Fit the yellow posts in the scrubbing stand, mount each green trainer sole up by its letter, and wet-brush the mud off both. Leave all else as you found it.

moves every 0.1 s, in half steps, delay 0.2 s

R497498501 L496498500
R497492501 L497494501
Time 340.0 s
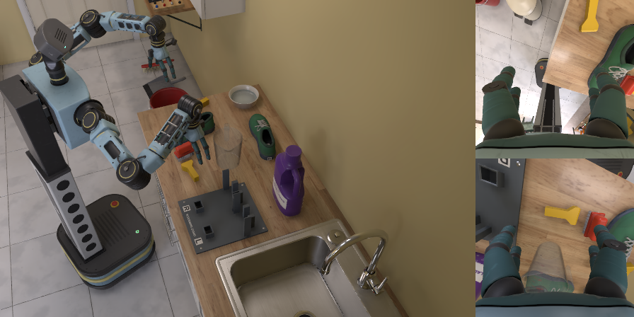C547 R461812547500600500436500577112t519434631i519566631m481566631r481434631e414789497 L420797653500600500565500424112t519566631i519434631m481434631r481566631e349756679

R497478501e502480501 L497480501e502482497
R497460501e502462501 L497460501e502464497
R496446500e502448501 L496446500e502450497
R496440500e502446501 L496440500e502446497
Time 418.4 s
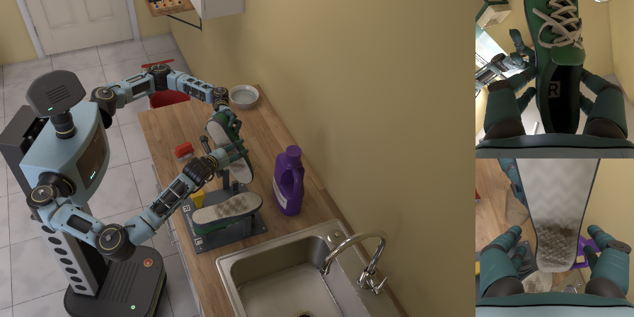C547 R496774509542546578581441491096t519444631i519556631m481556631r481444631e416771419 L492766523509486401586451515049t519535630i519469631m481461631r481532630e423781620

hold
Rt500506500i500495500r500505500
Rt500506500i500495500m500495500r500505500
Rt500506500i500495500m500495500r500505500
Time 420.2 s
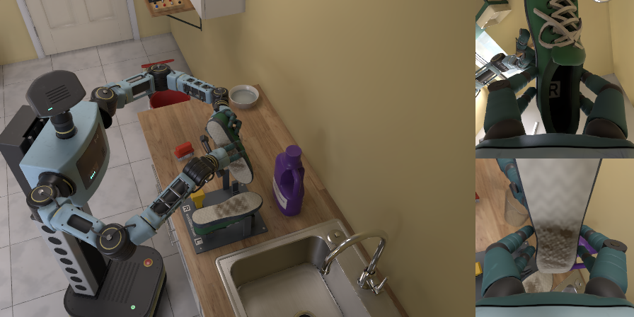C547 R496774509543546578580441490063t519462631i519541631m481544631r481459631e416771419 L492766523509486401586451515048t519534630i519470630m481462631r481531630e423781620

R495496497
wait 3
R497498498 Lt500490499i500519496m500519497r500482497
Lt500499500i500499500m500501500r500501500
Lt500502500i500498500m500498500r500502500
Lt500504500i500496500m500496500r500504500
Lt500510500i500487500m500491500r500512500
Lt500516500i500480500m500485499r500518500
L497500498t500511500i500485500m500490499r500514500
Lt500505500i500492500m500498500r500507500
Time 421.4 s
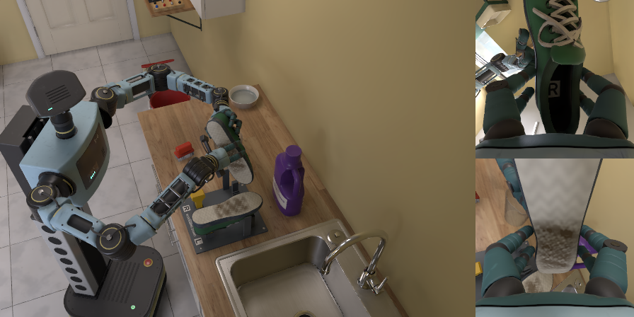C547 R496775509542546578580441491064t519462631i519542631m481544631r481458631e416771419 L492766523509486401586451515065t519542630i519461631m481454631r481540631e423781620

Li500498500
hold
hold
hold
hold
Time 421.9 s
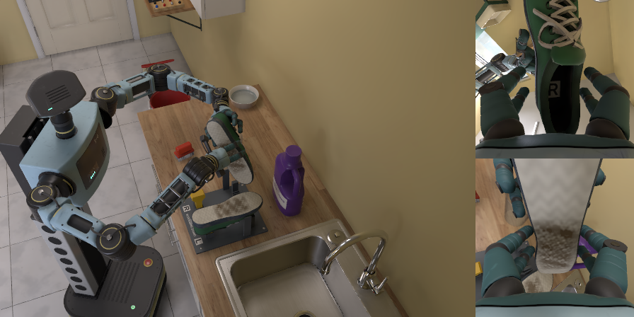C547 R496775509542546578580441491064t519461631i519542631m481544631r481458631e416771419 L492766523509486401586451515085t519551630i519450631m481450631r481550631e423781620

hold
hold
L497500498
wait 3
R492492491 L496500507
R486486480 L495500518
R481482473497496498500e488488481 L493502533
R478484474491490495500e490486485 L490502545
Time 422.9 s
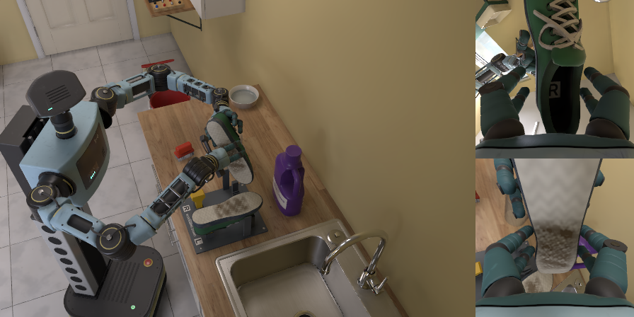C547 R496774509542546578580441491064t519461631i519542631m481544631r481458631e416771418 L492766524509486401586451515085t519551630i519450631m481450631r481550631e423781620

R479494481478476490500e501484503 L490498559
R481504494464462482500e516486528 L489488563
R482514503452448475500e526482547 L493462553
R482518508443440470500e529474558 L495436536
